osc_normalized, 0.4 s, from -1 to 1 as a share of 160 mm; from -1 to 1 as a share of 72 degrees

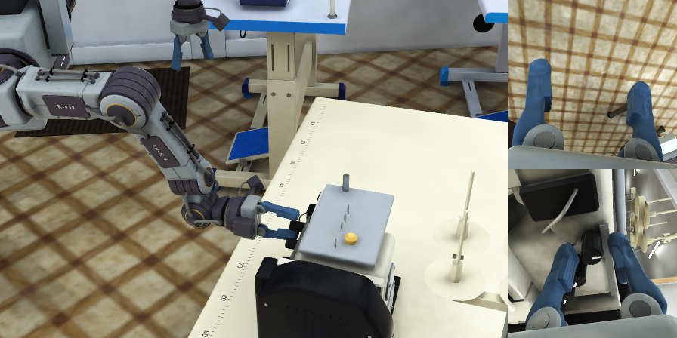R 552 -354 1013, 94 -35 0, 3 8 100, 29. L 369 33 1164, -1 -11 -99, -77 -64 7, 72. Base. Camera 483 -1351 1855, 0 81 -58, 100 -3 -4

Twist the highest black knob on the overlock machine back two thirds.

[-0.129, 0.047, -0.002, 0.000, 0.000, 0.000, 0.19, 0.000, 0.000, 0.000, 0.000, 0.000, 0.000, -1.00, 0.000, 0.000, 0.000]
